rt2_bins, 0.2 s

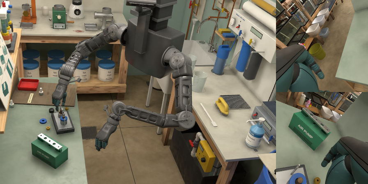R 488 -243 156, 0 -1 -100, 92 39 0, 32, tips 15 14 124, 15 80 125, 6 43 74, -10 40 66. L 553 202 188, 1 1 -100, -98 -18 -1, 16, tips 15 -25 124, 15 -69 126, 7 -43 74, -10 -40 66. Base. Camera 1422 1078 1342, -66 -52 -54, -68 73 12

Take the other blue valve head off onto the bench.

0 121 139 130 128 128 128 169 128 128 128 128 128 128 128 128 128 128 128 128 128 128 128 128 128 128 214 128 128 128 128 128 128 128 128 128 128 128 128 128 128 128
